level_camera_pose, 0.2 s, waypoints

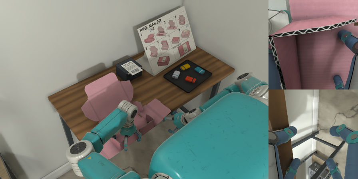R 192 1083 860, -42 77 48, -18 45 -88, 75, tips 0 -45 123, 45 0 123, 0 44 123, -44 0 123. L -41 1029 717, -3 100 2, -100 -3 9, 101, tips 0 60 123, 55 0 124, 0 -55 123, -67 0 122. Base. Camera 1841, 0 70 72, 100 1 0
R548771465458577548482545412075t500500500i500500500m500500500r500500500 L490757429497600502400497509101t500500500i500500500m500500500r500500500 B500500500

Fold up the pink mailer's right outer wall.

R547765465455577546483543411076 L489760429500600499400500509099t500498501r506500502
